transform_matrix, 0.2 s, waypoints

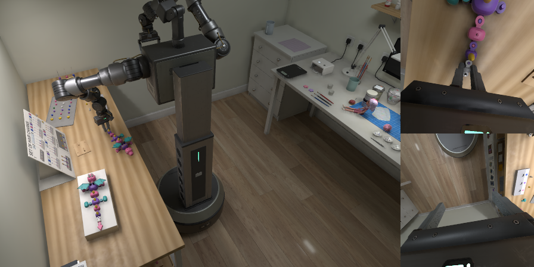R 454 33 417, 0 0 -100, 0 100 0, 110. L 303 445 15, 0 1 -100, -26 97 1, 16. Base. Camera -1262 539 1299, 66 -33 -68, -45 -89 0
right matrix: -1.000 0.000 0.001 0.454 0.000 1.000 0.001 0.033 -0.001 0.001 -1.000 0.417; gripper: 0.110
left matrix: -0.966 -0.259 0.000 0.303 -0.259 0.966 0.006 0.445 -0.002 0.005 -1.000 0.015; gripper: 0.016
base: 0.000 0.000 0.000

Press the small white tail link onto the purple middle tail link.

right matrix: -1.000 0.000 0.000 0.456 0.000 1.000 0.000 0.034 0.000 0.000 -1.000 0.417
left matrix: -0.966 -0.258 -0.004 0.303 -0.258 0.966 0.001 0.445 0.004 0.002 -1.000 0.015; gripper: 0.000
